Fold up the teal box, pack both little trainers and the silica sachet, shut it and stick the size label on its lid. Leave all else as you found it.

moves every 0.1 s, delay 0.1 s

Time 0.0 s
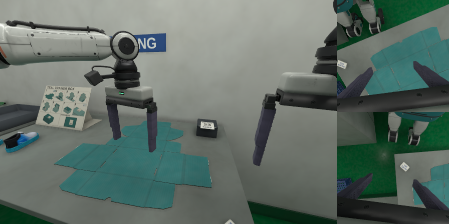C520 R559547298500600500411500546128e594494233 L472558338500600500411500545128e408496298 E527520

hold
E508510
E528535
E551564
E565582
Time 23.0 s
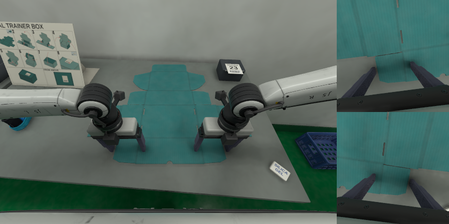C551 R539621302497600500600503501109e606518287 L460621301502600500600498500110e386543283 E500552

R491501499 L507501500
R491501499 L507500500
R494499499 L505499500
R495497499 L505496500
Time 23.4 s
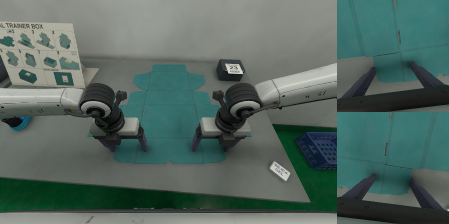C551 R537621301498600500600502501110e604518289 L461621301502600500600498501111e387544284 E500552

R495494499 L505493500
R495490500 L505491500
R494487500 L506488500
R493485500 L507485500
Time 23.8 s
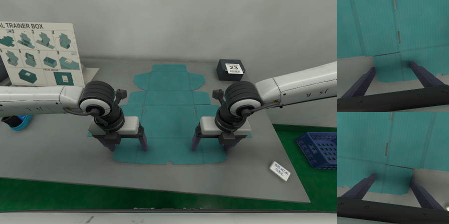C551 R537619301498600500600502501110e604517288 L461619301502600500600498501111e387543284 E500552

R491483500 L510483500
R489482500 L512482500
R486482500 L514482500
R485484500500500503494 L515483500500500497492
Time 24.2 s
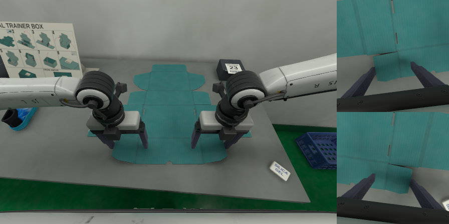C551 R535612301499600500600501501111e603513288 L463612301501600500600499501111e389540286 E500552

R484485500 L515485500
R484487500500499503474 L515488500500500497473
R484492500500499506500e501495498 L517492500500501494500
R483496500500500510460e508502495 L518495500500501490460
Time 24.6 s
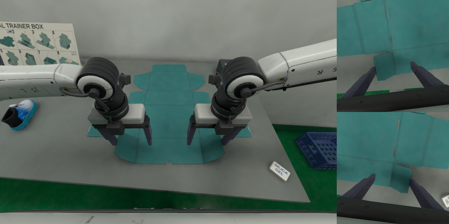C551 R530605301499600500600501501110e600510289 L468605301501600500600499501111e393537289 E500552

R480500500500500514460e513510494 L524501501500501485469
R475506500499499517460 L526511501500501483474
R476514501499499518470 L521515501500500483500
R480504500500500517469 L519503500500500483492
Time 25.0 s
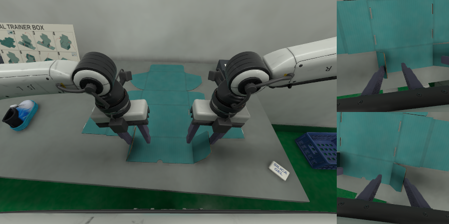C551 R524604301485599500599515501071e603511287 L475604301514599500599486500048e391539288 E500552

R481505498501500516500 L519505499500500484500
R482512501500500514500 L518512501500500486500
R484517501500500511500 L516516500500500489500
R486518500500500507500 L514518499501500493500
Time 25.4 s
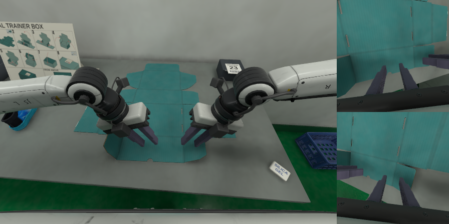C551 R515607301464593500593536501040e609520285 L483608301536593500593464501040e386546282 E500552

R489517500 L510518500e503508501
R495512501 L505512501500500500500
R507490505501501495503 L494489506500500505500
R518468512500501490518 L483468512500500510518
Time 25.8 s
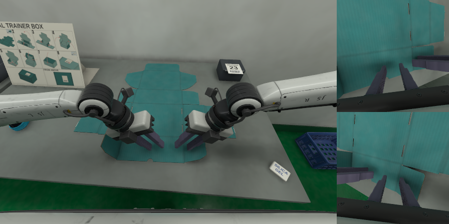C551 R511615301458591499591542501040e608525287 L488614301542591501591458500040e387550282 E500552

R526469523500500487500e495473497 L473469523500500513500
R531483534500500487533e493481500 L468483533500500513533
R531493542500500488500 L469494541500500512500
R528498545500499490517 L472499546500500510527
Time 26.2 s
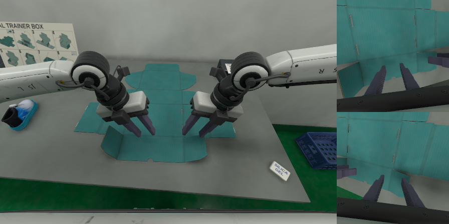C551 R521604311474597501597526500065e606516286 L477603310526597501597474500055e388541286 E500552

R522503549500499492500 L478503549500500508500
R517507551500500494509 L483506552500500506509
R514508552500501495500 L486508553500500505500
R513507553501500495509 L487508553501500505510
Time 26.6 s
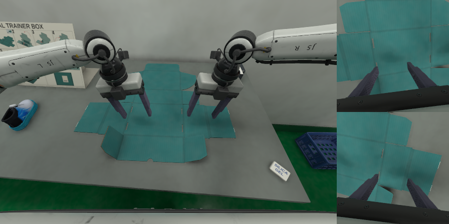C551 R531604332486599500599514501091e600517291 L467604331514599500599486500091e395539291 E500552

R513507554501500495500 L487507553502500505500
R512508553501500496510 L487507554502500504509
R512509552501500496500 L488509553501499504500
R510512548501500496500 L491513548501499504500
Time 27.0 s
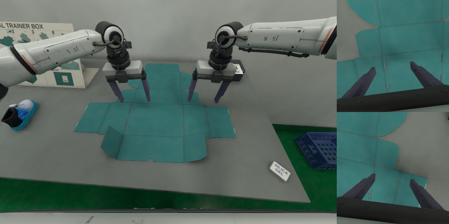C551 R537607355492600499600508501110e588523299 L461607355508600500600492500110e407539298 E500552

R504522532502501497500 L497523531501500503500
R498531514 L501532514
R498527505 L502527505502500501500
R499517502 L502517502
